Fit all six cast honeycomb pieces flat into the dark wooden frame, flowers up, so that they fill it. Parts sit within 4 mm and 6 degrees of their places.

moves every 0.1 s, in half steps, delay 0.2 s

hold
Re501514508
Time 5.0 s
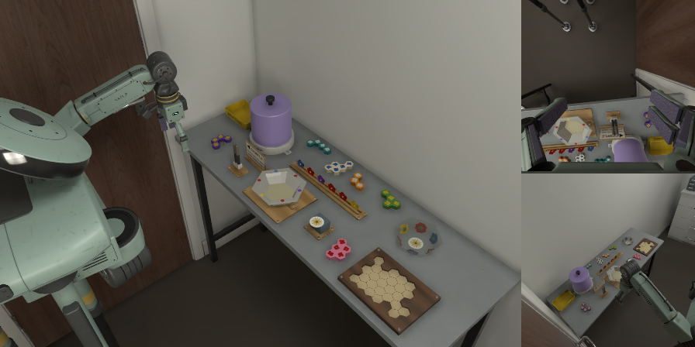C542 R424721538500600500450500586120e350690497

Re503530518
Re505542525
Re505532519
hold
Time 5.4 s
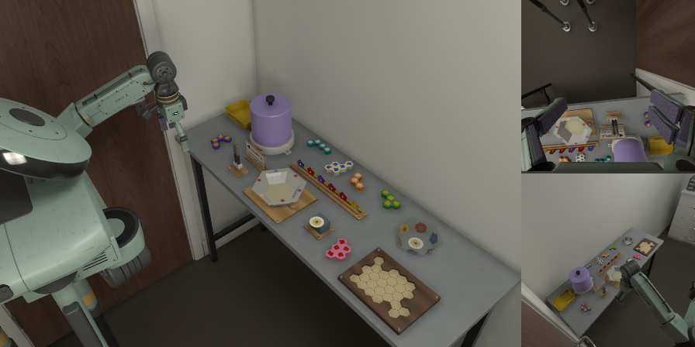C542 R424721538500600500450500586120e351696500

hold
hold
B504501500
B514504500
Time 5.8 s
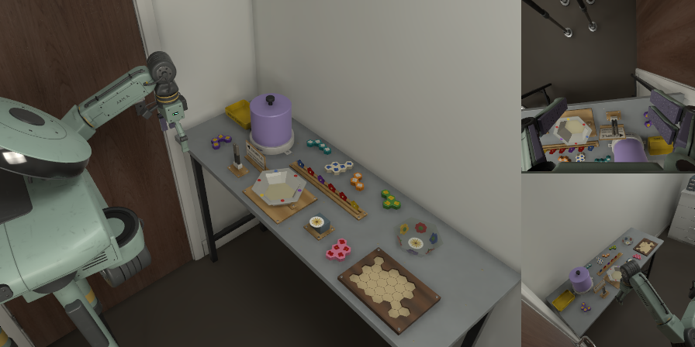C542 R424721538500600500450500587120e351697501

B527508500
B539512500
B548514501
B555516501
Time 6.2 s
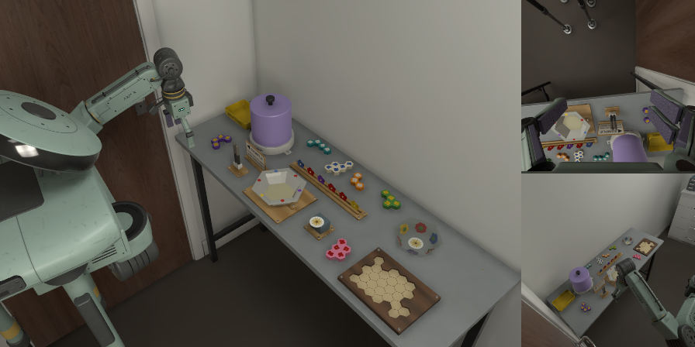C542 R430721544500600500450500586120e356697505

B558517501
B556517500
B552515500
B543513500
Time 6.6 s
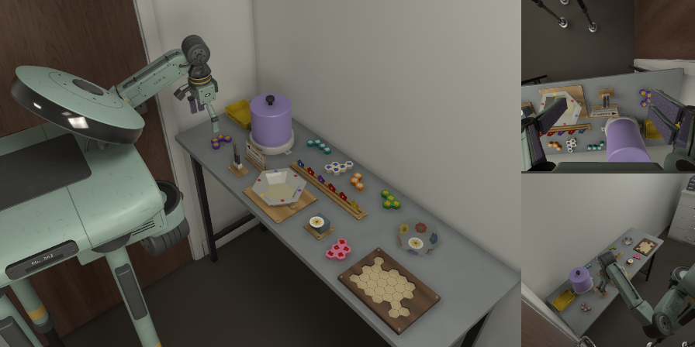C542 R450721565500600500450500586120e377697528

B534510501
B522506500
hold
hold
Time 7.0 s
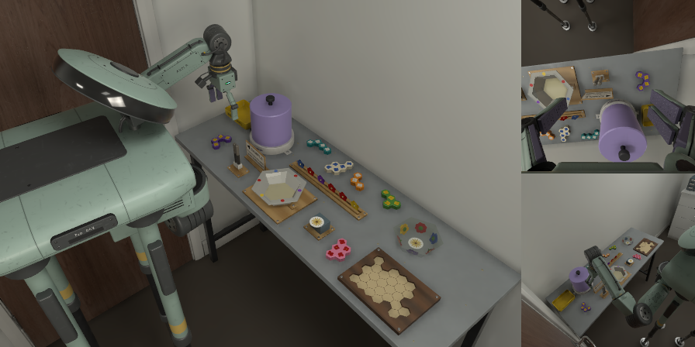C542 R461721577499600499450500586120e388697540

hold
hold
hold
hold
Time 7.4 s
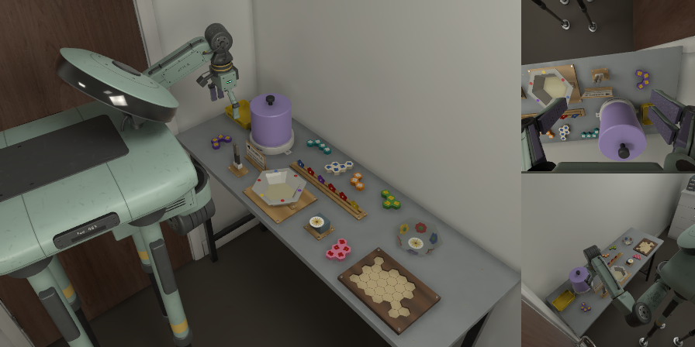C542 R461721577500600500450500586120e388697539

hold
R510500503500494500460e506488499
R524500509500484500460e514472499
R538500513500474500460e527458499
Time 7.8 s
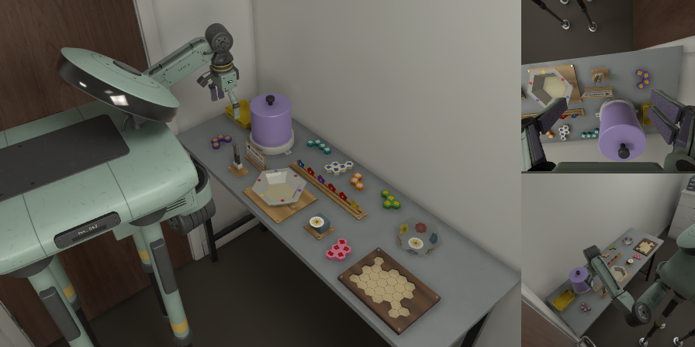C542 R461721577500600500449500586120e388697539

R551502516500468500460e538464508
R556502520500464500460e545484521
R557504519500462500460e547498528
R557506519501462498460e547502528
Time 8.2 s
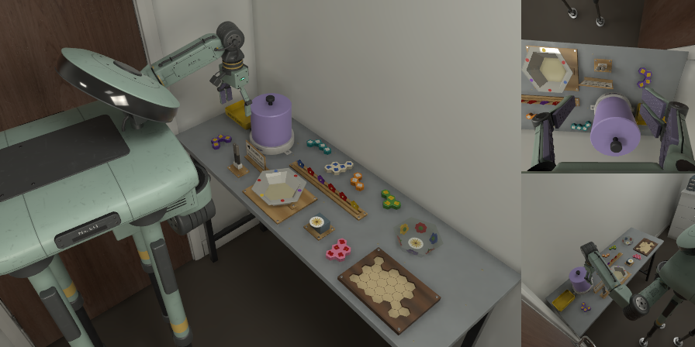C542 R470721580499600499432500574097e394690540

R556506520501462498460e548502527
R556506520501462498460e550494521
R557508519500462500500
R557510519500464500500
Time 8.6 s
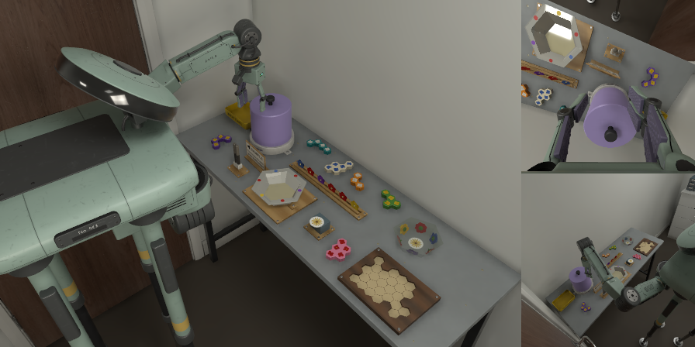C542 R483722584500600499414500550060e405690546

R556512520501464498500
R554514519501462498500
R554516519501462498500e549492509
R554518519501462498500
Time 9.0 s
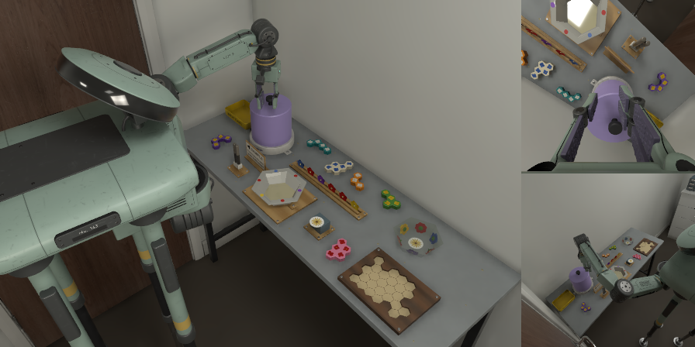C542 R497725589500600499402500520034e419689551

R554520519501462498500
R554522519500462500500
R552526519500462500500
R548530517503464500500
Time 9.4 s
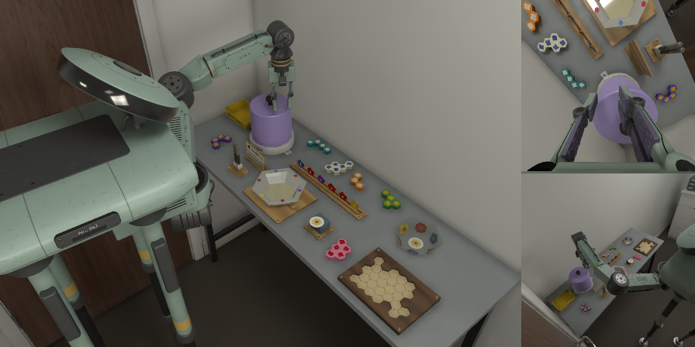C542 R509730594500600499400500490034e431689553

R547534515503462500500
R544538516500462500500e545510506
R543540514501462498500
R538544513501464498500
